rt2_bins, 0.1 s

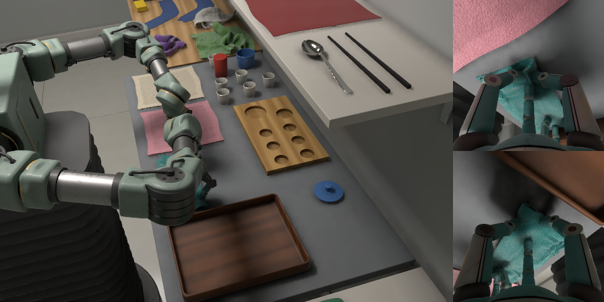R 448 -87 20, 0 0 -100, -100 0 0, 38, tips 0 -23 147, 26 14 147, -25 14 147. L 454 82 17, 0 0 -100, 100 0 0, 8, tips 0 14 142, 10 -4 141, -10 -5 141. Base. Camera 374 -932 899, 16 74 -65, 96 -26 -6

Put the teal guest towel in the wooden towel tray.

0 128 128 129 128 128 128 193 128 129 128 128 128 128 128 128 128 127 127 127 128 128 128 255 128 128 128 127 128 129 128 128 128 128 128 128
